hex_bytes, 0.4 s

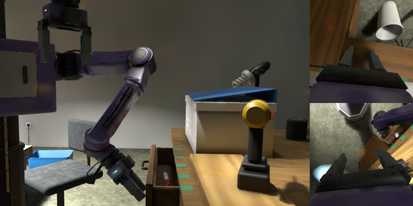R -219 -47 664, 0 100 0, 72 0 69, 94. L -40 353 802, 66 75 -1, 2 0 100, 46. Camera 1100, 0 9 100, 100 -1 0

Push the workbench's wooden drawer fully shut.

8007FF800800800800000542805A83800800800824
